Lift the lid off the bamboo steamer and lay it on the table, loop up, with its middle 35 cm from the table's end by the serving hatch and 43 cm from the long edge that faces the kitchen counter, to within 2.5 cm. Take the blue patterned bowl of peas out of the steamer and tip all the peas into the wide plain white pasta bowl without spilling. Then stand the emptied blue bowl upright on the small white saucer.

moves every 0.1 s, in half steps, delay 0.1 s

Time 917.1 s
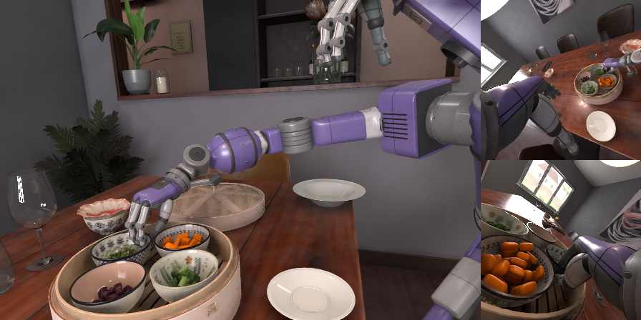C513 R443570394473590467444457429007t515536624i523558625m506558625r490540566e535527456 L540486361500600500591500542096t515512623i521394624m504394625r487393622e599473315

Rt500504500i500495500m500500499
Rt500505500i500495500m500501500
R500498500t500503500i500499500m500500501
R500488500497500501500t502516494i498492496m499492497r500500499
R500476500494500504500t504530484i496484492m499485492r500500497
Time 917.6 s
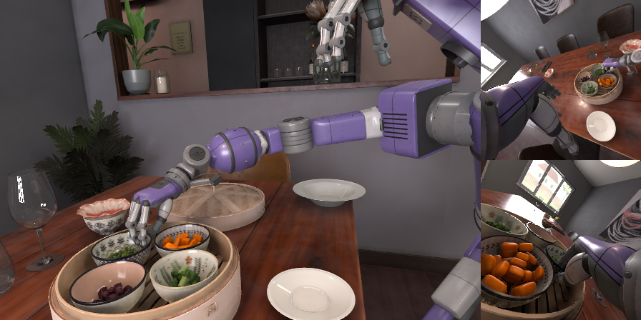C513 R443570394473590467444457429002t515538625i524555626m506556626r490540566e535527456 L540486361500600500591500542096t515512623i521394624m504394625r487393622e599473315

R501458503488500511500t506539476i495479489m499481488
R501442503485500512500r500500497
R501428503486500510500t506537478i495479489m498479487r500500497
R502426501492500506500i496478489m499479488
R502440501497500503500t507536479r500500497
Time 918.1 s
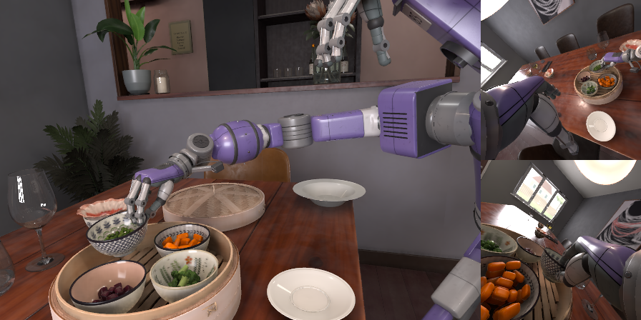C513 R443557394467585458447447434000t514542623i523555625m506555625r490540561e536525462 L539486361500600500591500542096t515512623i521394624m504394625r487393622e599473315

R501458498
R500478500r500501497
hold
hold
Rr500501498
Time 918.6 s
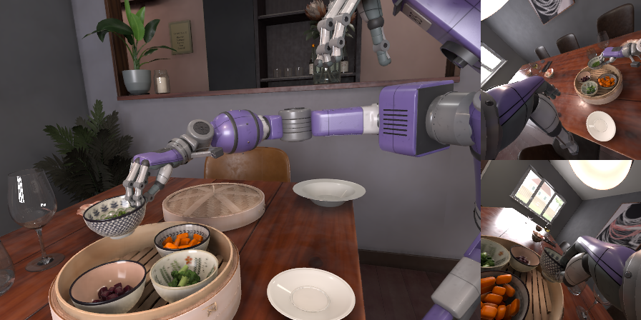C513 R443549394466584458448446434000t515542623i523555625m507555625r490541558e536521464 L539486361500600500591500542096t515512623i521394624m504394625r487393622e599473315

R500500500497500501500
hold
Rm498479487r500501499
R500498500500500500500
hold
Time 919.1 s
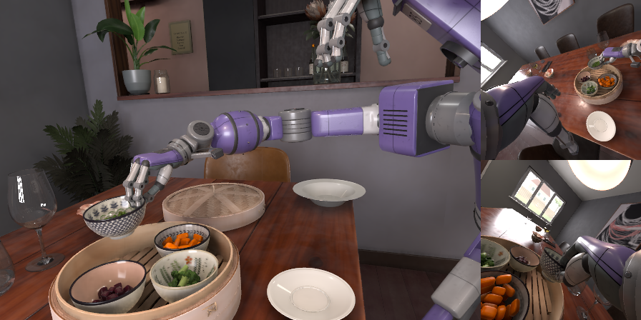C513 R443549394466584457448445434000t515542623i523555625m506555625r490542556e536521464 L539486361500600500591500542096t515512623i521394624m504394625r487393622e599473315

hold
hold
hold
hold
R514498509
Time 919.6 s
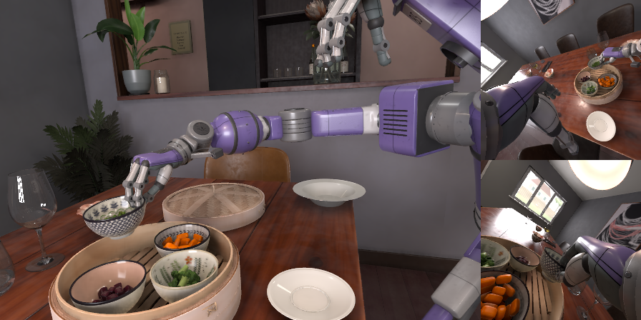C513 R443549394466584457448446434000t515542623i523555625m506555625r490543555e536521464 L539486361500600500591500542096t515512623i521394624m504394625r487393622e599473315

R531498521
R551496537499502502500
R569498546500504500500
R582500555
R589500559498502499500
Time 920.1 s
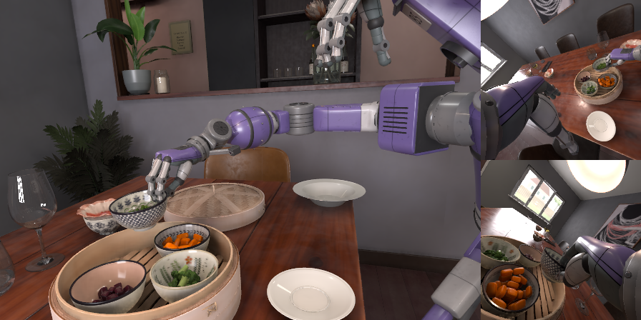C513 R455549402465584459447446435000t515542623i523555625m506555625r490543555e542518478 L539486361500600500591500542096t515512623i521394624m504394625r487393622e599473315

R594498563498502499500
R593498561500504500500t506536479
R593498561
R592500558498502499500
R593500561499504497500
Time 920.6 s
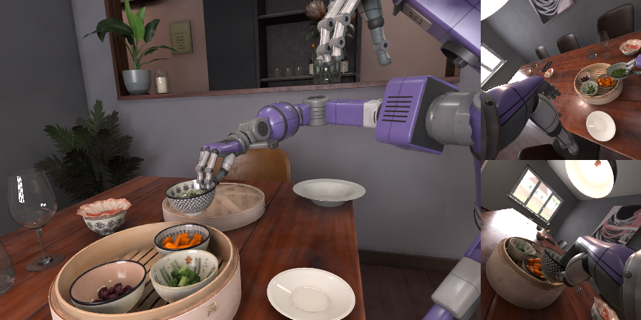C513 R479549418463583459445445437000t514542623i523555625m506555625r490543555e561514501 L540486361500600500591500542096t515512623i521394624m504394625r487393622e599473315

R592500562501504498500
R592498562e607536553
R591498562500502500500
R592500564501504498500
R591500562501504496500
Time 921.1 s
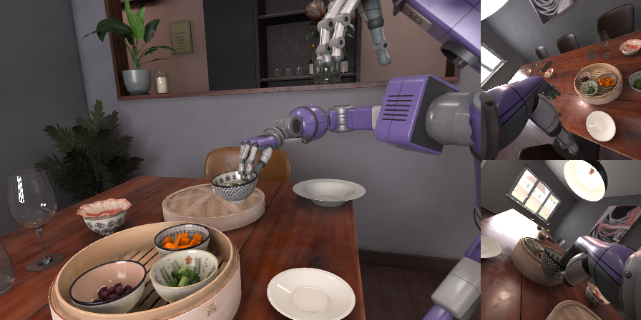C513 R503549434462583460442445440000t514542623i523555625m506555625r490543555e588523515 L539486361500600500591500542096t515512623i521394624m504394625r487393622e599473315

R591500562505502493500e613530510
R589500561504502489500e608526500
R590500564505502485500e606522493
R589500566506504483500t505535479m499479486e601520485
R587500565507504479500e593508482
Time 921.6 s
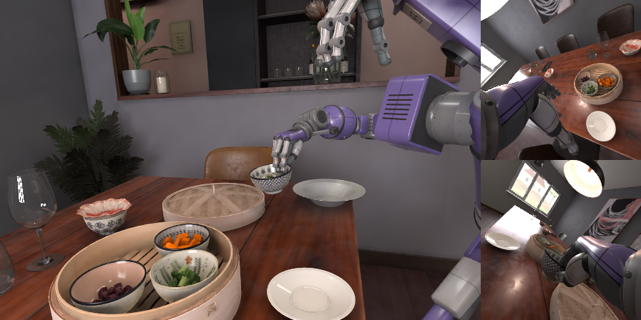C513 R527549450468588464436452440000t514542623i523555625m506555625r490543555e618532517 L540486361500600500591500542096t515512623i521394624m504394625r487393622e599473315

R586500562507502475500
R588502563508502471500
R590502564509502467500
R589502566508502465500e560470481
R585502564508502465500
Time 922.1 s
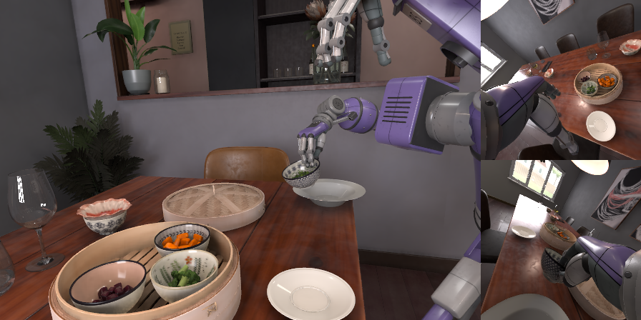C513 R551550466489595471425473440000t514542623i522555625m505555625r490543555e640533512 L540486361500600500591500542096t515512623i521394624m504394625r487393622e599473315

R587502565508502465500
R587504565508500465500
R589504566509500463500
R585504564508500465500e534474482
R580504560509498467500e522490486
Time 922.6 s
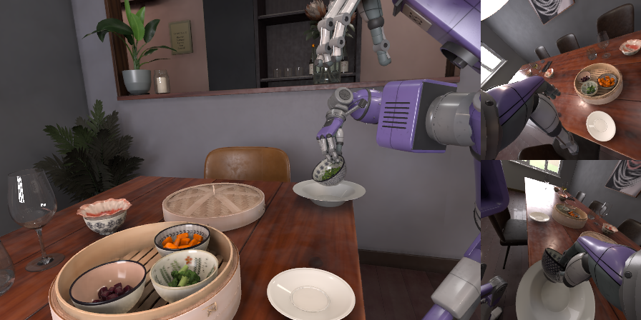C513 R575552482518596477420501441000t514542623i522555625m505554625r490543555e654525506 L540486361500600500591500542096t515512623i521394624m504394625r487393622e599473315

R574506556508498471500
R556504541506498477500
R539502529503500484500
R519500517501498490500t505535480i496478489m499480487
hold
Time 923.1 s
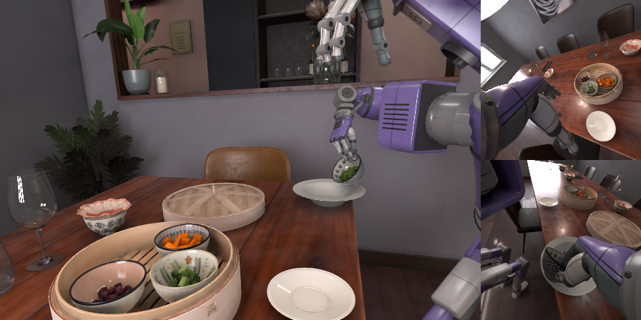C513 R590554493537591482422520441000t514542623i522555625m505554625r490543555e659522502 L540486361500600500591500542096t515512623i521394624m504394625r487393622e599473315

hold
R500498500
hold
hold
hold
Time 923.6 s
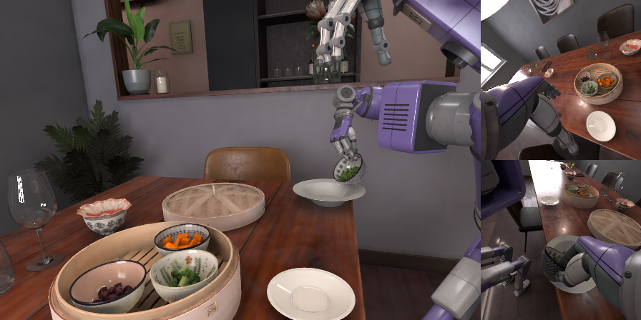C513 R591553493538591482422521440000t515541623i524554625m507554625r490543555e659522503 L540486361500600500591500542096t515512623i521394624m504394625r487393622e599473315

hold
R499498496501504496500
R496498492501508490500
R494500487502512482500
R491502484504516478500e478486515
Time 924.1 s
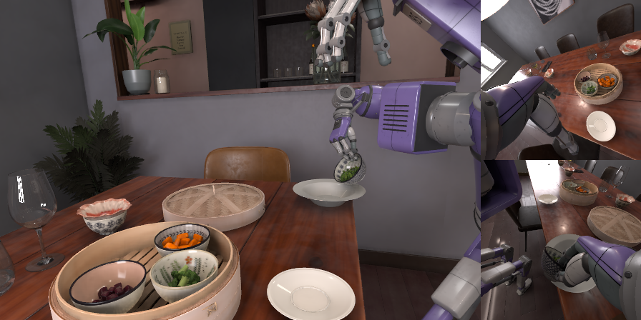C513 R590553492542589482421525444000t515541623i524554625m507554625r490543555e658520503 L540486361500600500591500542096t515512623i521394624m504394625r487393622e599473315

R489502483503520473500e474496518
R485502482500522470500e464494523
R484504484499522468500e462500525
R482504485499522468500e460498524
R481504487498520470500e458486521
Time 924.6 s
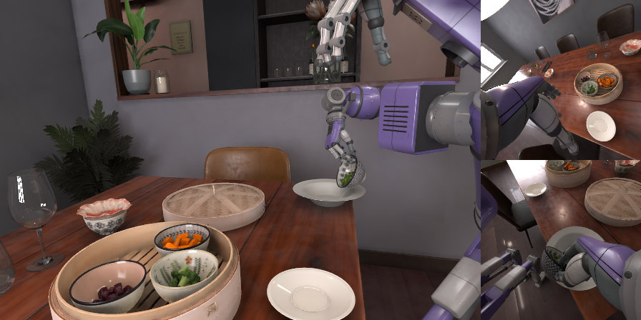C513 R588554487560575473422547459000t515541623i524554625m507554625r490543555e651518508 L540486361500600500591500542096t515512623i521394624m504394625r487393622e599473315

R481502487495520471500e459492519
R481500489494522470500e457506519
R479498493492522469500e460506518
R479498495491520471500e459494515
R480496497490520473500e468502512
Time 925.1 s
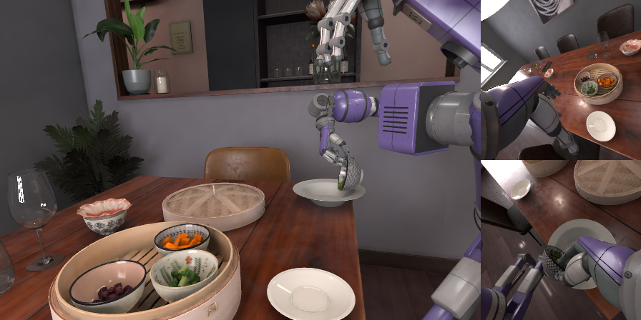C513 R583553484572555457431566470000t515541623i524554625m507554624r490543555e640517514 L540486361500600500591500542096t515512623i521394624m504394625r487393622e599473315

R482494498488520473500e464516511
R481494500488520473500e467512509
R482494502488520474500
R482494504485520476500
R483494505483520475500
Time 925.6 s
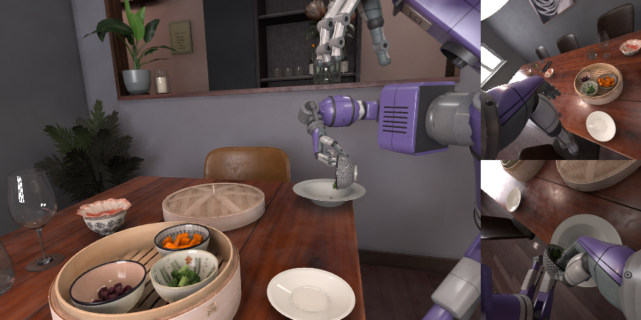C513 R578551483573531439444579474000t515541623i524554625m506554624r490543555e631518516 L539486361500600500591500542096t515512623i521394624m504394625r487393622e599473315

R485496505483518477500e482510504
R485498507483520477500e484524503
R484498509482520479500e491522501
R486500510481520481500t505536480m498481489
R488500511480520480500
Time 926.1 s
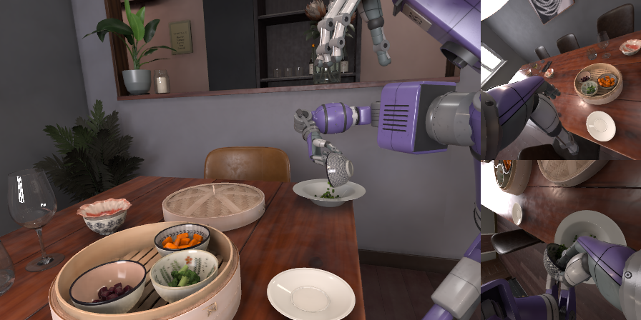C513 R573549485564506424456584469000t515541624i524554625m506553624r490543555e627521517 L540486361500600500591500542096t515512623i521394624m504394625r487393622e599473315

R490500511480520480500
R492502512479520482500
R493504514479522482500
R495504515478522484500t505537479i495480490m498483490e510520497
R495504515479522486500e513532494
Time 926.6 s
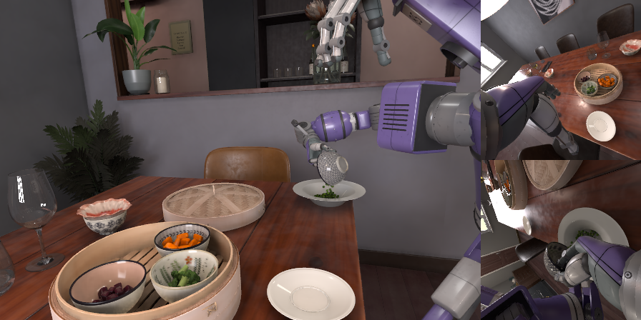C513 R570549488547480414464585461000t515540624i524553625m506553624r490543555e626523517 L540486361500600500591500542096t515512623i521394624m504394625r487393622e599473315

R497506514479522486500e515532493
R499508515479522486500e517520493
R500508513481520489500
R500508511484516492500
R500504506487510493500
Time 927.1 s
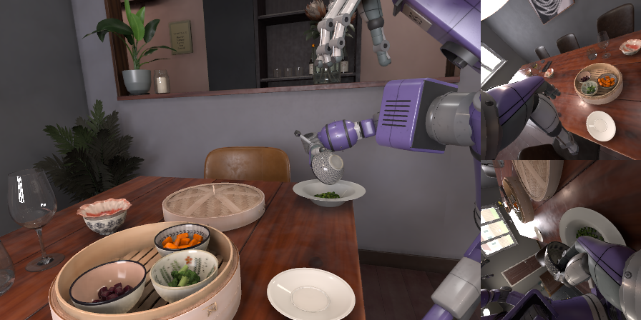C513 R569550491527460412465581452000t515540624i523553625m507553624r490543555e630529516 L540486361500600500591500542096t515512623i521394624m504394625r487393622e599473315

R501502503493506495500
R500500500498502499500
hold
hold
R496498492501498504500
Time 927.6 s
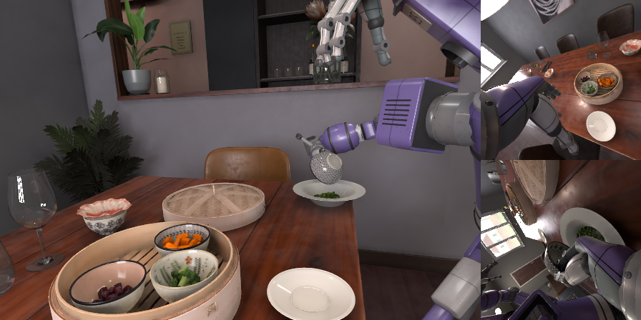C513 R569551492523456413465579450000t515540624i523553625m507553624r490543555e631531515 L540486361500600500591500542096t515512623i521394624m504394625r487393622e599473315

R494496481502498511500
R486492467505494523500
R483490458506492530500
R479488450508492532500
R479488446507492534500
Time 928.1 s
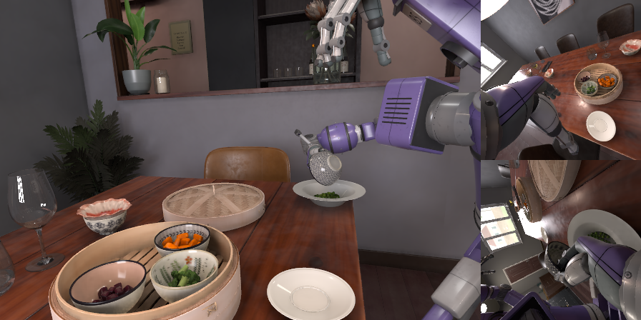C513 R566549485534464413454575452000t515540624i523553625m507552624r490543555e631533515 L539486361500600500591500542096t515512623i521394624m504394625r487393622e599473315

R478488443508490537500
R478488443508490537500
R478490443507492539500
R478492443507492539500t505538478i496480489m498484491e483512500
R478492441508490537500
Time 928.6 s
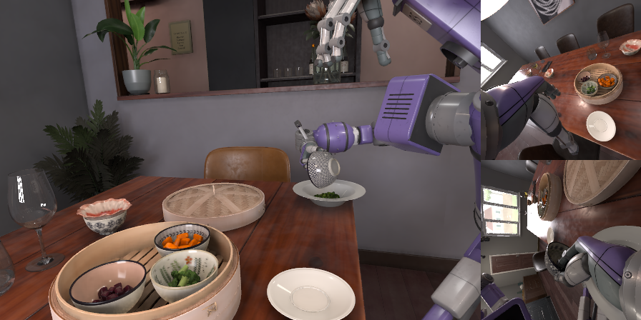C513 R561547470550485415435559452000t515540624i523553625m507552624r490543555e628538515 L540486361500600500591500542096t515512623i521394624m504394625r487393622e599473315

R478494441508490537500
R478496441508492537500m499485492
R480496444508492537500
R481496445508490537500
R480498444506490536500
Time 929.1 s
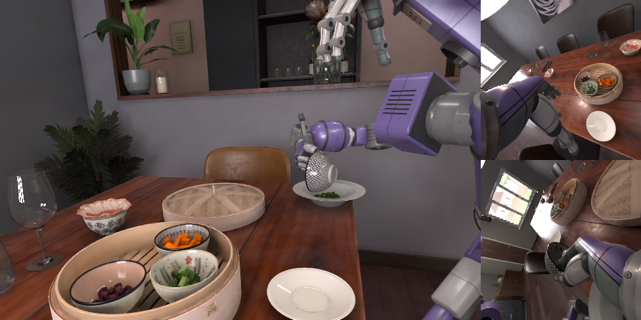C513 R556547455559511420423539449000t515540624i523553625m507552624r490543555e621541515 L540486361500600500591500542096t515512623i521394624m504394625r487393622e599473315

R480498442508492537500
R480498442508492537500
R481498445508492537500
R482498443508492537500e465492503
R482498443506492536500
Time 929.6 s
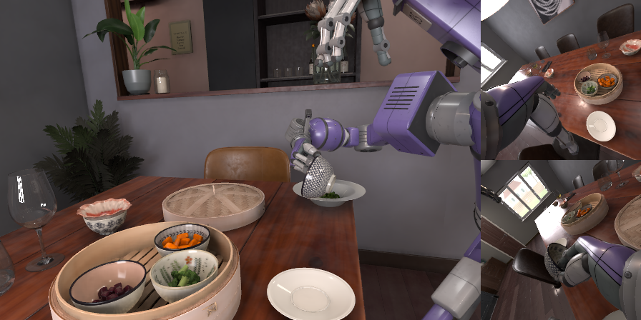C513 R550548440557537427419517444000t515540624i523553625m507552624r490543555e611542515 L540486361500600500591500542096t515512623i521394624m504394625r487393622e599473315

R483498441508490537500
R484498443508490537500
R483498445506492536500
R484498443506492536500
R483498441507492539500
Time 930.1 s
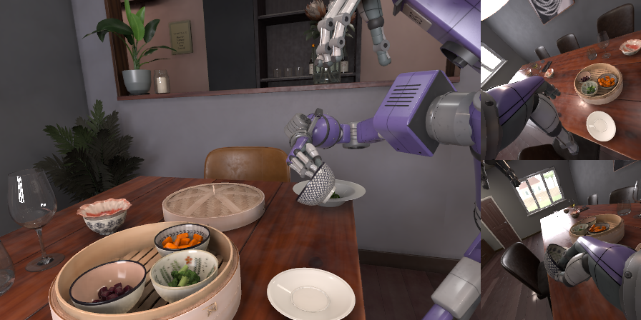C513 R545549425547560435422494438000t515540624i523553625m507553624r490543555e600539515 L540486361500600500591500542096t515512623i521394624m504394625r487393622e599473315

R482498443507490539500
R484498443508490537500
R484500443508492537500
R484500443506492536500
R484500443506492536500
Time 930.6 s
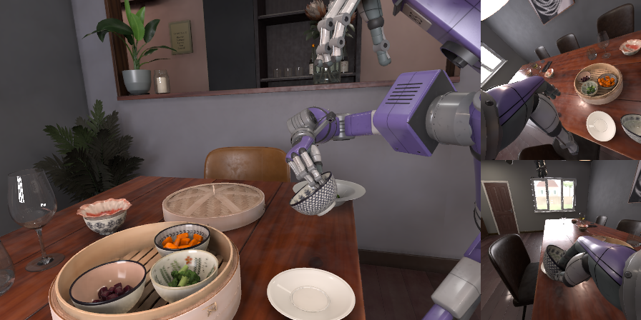C513 R540549410529578444434475430000t515540624i523553625m507553625r490543555e587531514 L540486361500600500591500542096t515512623i521394624m504394625r487393622e599473315

R484500443507492539500
R484500443507492539500
R485502442508490537500m498483490
R482502438508490537500
R480504436508492537500e434448453
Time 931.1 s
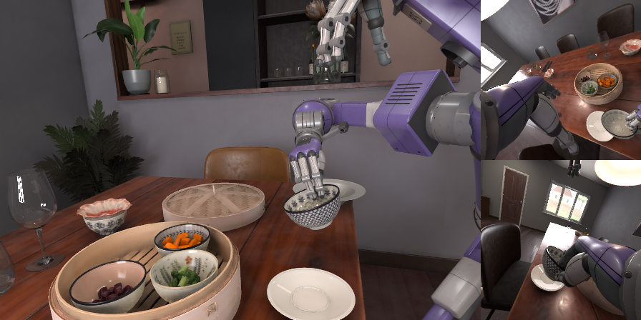C513 R535550395506588453452461422000t515541624i523553625m506553625r490543555e571517508 L540486361500600500591500542096t515512623i521394624m504394625r487393622e599473315

R476512424506492536500e424458433
R475524415506492532500m499484491e418474420
R477554428503494522500e429514430
R483578452500498513500
R490584480i496480490m498481489
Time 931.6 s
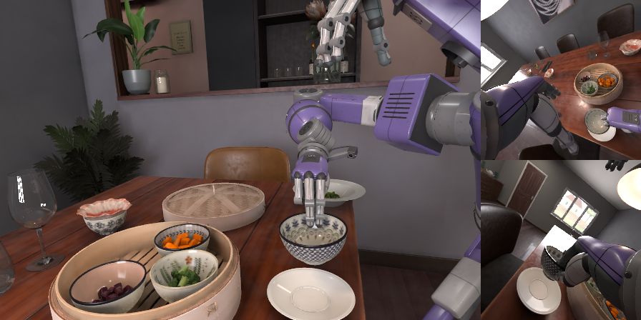C513 R529559376486589458469455416000t514541624i523553625m507554626r490543555e552508491 L539486361500600500591500542096t515512623i521394624m504394625r487393622e599473315

R494576494t505536479m497480488
R495554502
R499538504m499482489
R499528502
R499526502e498510495
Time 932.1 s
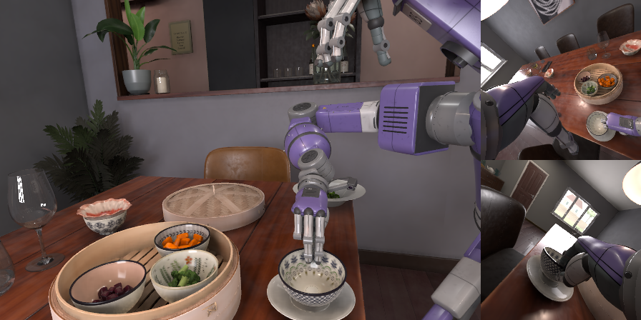C513 R528574375485589457469455416000t514541623i523553625m506554626r490543555e548520487 L540486361500600500591500542096t515512623i521394624m504394625r487393622e599473315

R500516500e497500497
Re499500497
Rt505530484i497484492m499485491r500501500
Rt504526488i497487494m499487493
Ri497488495
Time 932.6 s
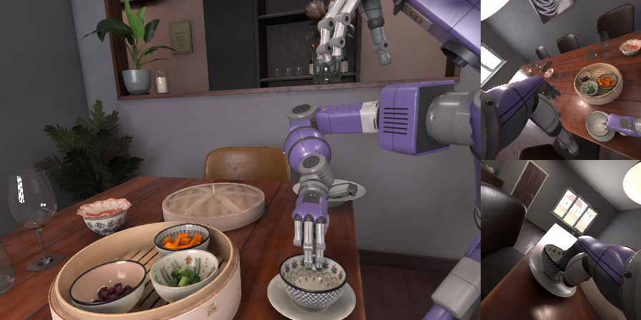C513 R528576375484589457469454417000t514540624i526552625m507554625r490543555e548521487 L540486361500600500591500542096t515512623i521394624m504394625r487393622e599473315

Rt503522491i497493497m498488494
R498502499t501508498i500496499m501495498
Rt501500500i501500500m503501500
R500502500t501499499m502502500
R500500500t500499499i501502499m501503500e497490497
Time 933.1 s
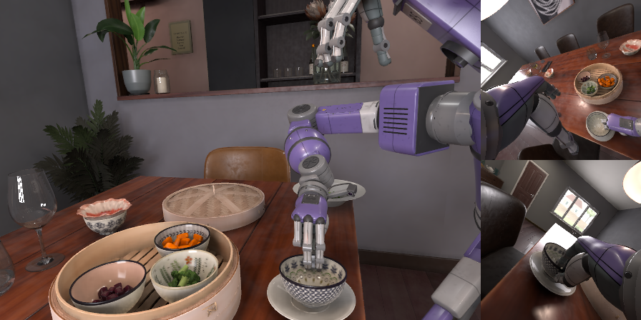C513 R528577375484589457469454417001t514538625i525553625m507555626r490544555e548521487 L540486361500600500591500542096t515512623i521394624m504394625r487393622e599473315

R500498500t500499499i501502499m500502500e497488497
R500494500t500495500i501506500m500506500r500499502e499492497
R501486503t500489501i500512501m500510500r500498505e502488505
R502478505t500485501i499516501m500514500e504484506
R504468508t500487501i499514501m500512500r500499505e507478509
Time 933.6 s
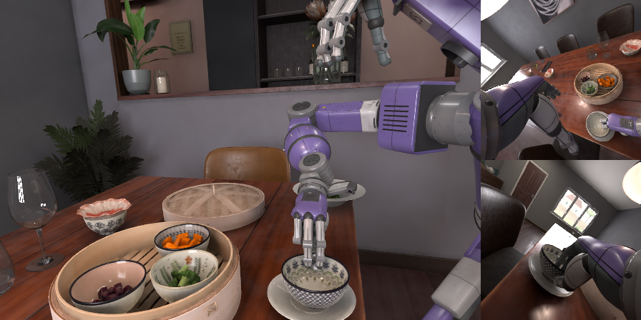C513 R528575375484589457469454417018t514530624i526562625m507564626r490542558e548519486 L540486361500600500591500542096t515512623i521394624m504394625r487393622e599473315

R502458511i498508500m499507500r500499505e511468512
R507440517t501497500r500499505e518458521
R508426524r500499504
R512422527
R511424529
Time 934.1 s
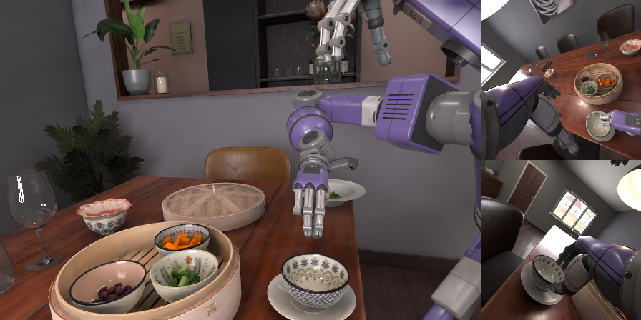C513 R530560380484589457469454417038t515521625i524573625m506573626r490540566e552510491 L540486361500600500591500542096t515512623i521394624m504394625r487393622e599473315

R509442522
R507458515
R504480508
hold
hold
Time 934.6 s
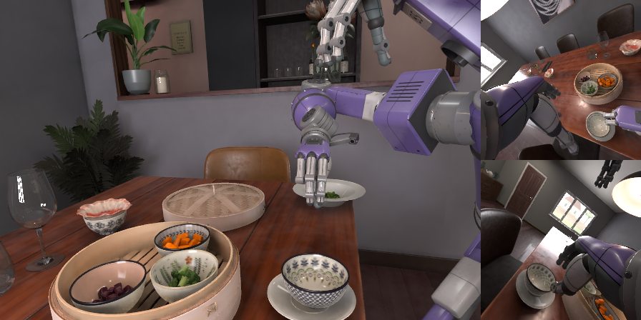C513 R532549384484589457469454417038t515521625i524573625m506574626r490540566e559501497 L540486361500600500591500542096t515512623i521394624m504394625r487393622e599473315

R498500499
hold
hold
hold
hold
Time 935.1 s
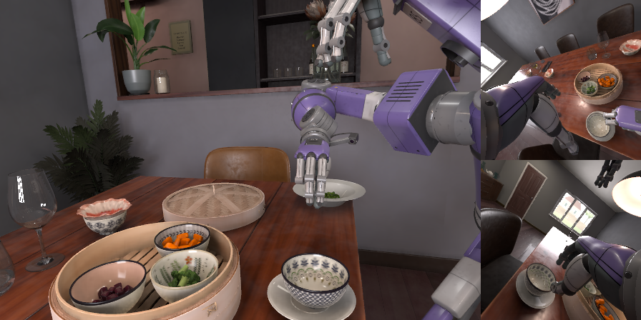C513 R532549384484589457469454417038t515521625i524573625m506574626r490540566e559501497 L540486361500600500591500542096t515512623i521394624m504394625r487393622e599473315

hold
hold
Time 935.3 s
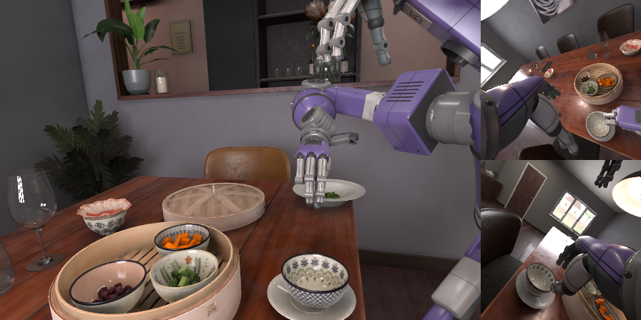C513 R532549384484589457469454417038t515521625i524573625m506574626r490540566e559501497 L540486361500600500591500542096t515512623i521394624m504394625r487393622e599473315

hold
hold
hold
hold
hold
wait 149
done
